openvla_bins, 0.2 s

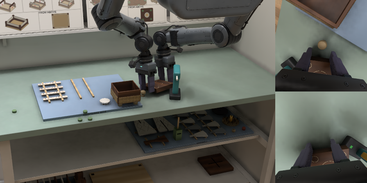R 137 -54 1972, 11 94 32, 62 18 -76, 50. L 43 -14 1879, 7 96 29, -62 -18 76, 50. Base. Camera 1630, 4 -90 -44

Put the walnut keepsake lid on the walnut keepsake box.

129 126 127 128 128 128 136 128 126 126 128 128 128 135 128 128 128
